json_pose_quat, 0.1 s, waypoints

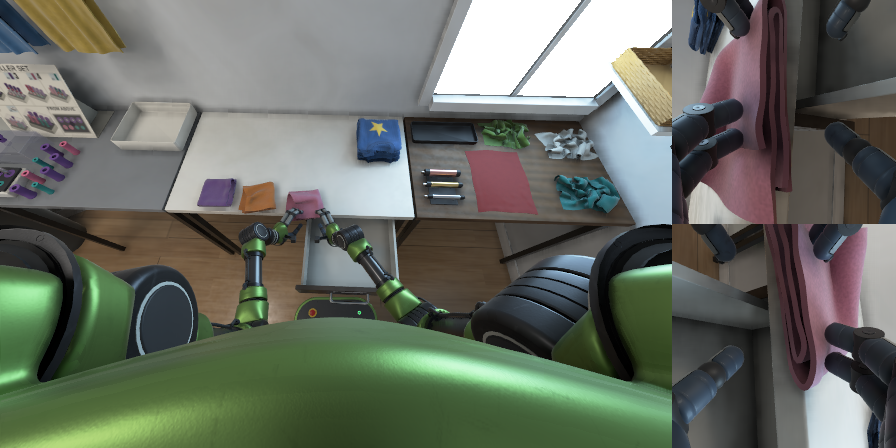R 499 67 777, 77 51 -39, 46 -1 89, 57, tips 0 -38 146, 12 37 147, -12 37 147. L 501 157 776, 74 -55 -39, -46 2 -89, 57, tips 0 38 145, 12 -37 147, -12 -36 146. Base. Head 0 66. Camera 92 0 1640, 41 0 -91, 0 -100 0
{"right": {"position": [0.499, 0.067, 0.777], "rotation": [0.194, 0.487, 0.675, 0.519], "gripper": 0.057, "thumb": [0.000, -0.038, 0.146], "index": [0.012, 0.037, 0.147], "middle": [-0.012, 0.037, 0.147]}, "left": {"position": [0.501, 0.157, 0.776], "rotation": [0.180, -0.466, 0.691, -0.523], "gripper": 0.057, "thumb": [0.000, 0.038, 0.145], "index": [0.012, -0.037, 0.147], "middle": [-0.012, -0.036, 0.146]}, "base": [0.000, 0.000, 0.000], "head": [-0.001, 1.149]}

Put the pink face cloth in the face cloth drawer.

{"right": {"position": [0.500, 0.067, 0.778], "gripper": 0.049, "thumb": [0.000, -0.033, 0.146], "index": [0.012, 0.032, 0.147], "middle": [-0.012, 0.032, 0.147]}, "left": {"position": [0.501, 0.158, 0.777], "rotation": [0.180, -0.467, 0.690, -0.523], "gripper": 0.049, "thumb": [0.000, 0.033, 0.145], "index": [0.012, -0.032, 0.147], "middle": [-0.012, -0.032, 0.146]}, "base": [-0.001, 0.000, 0.000], "head": [-0.005, 1.149]}
